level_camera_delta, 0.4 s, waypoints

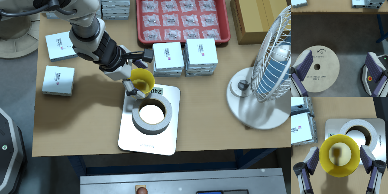R 54 930 430, 57 82 -4, -7 1 -100, 76. L -608 842 963, 74 68 0, 0 0 -100, 96. Camera 1830, 6 92 38, 100 -7 0

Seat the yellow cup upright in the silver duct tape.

R533510452500500500496 L500500499500500500500
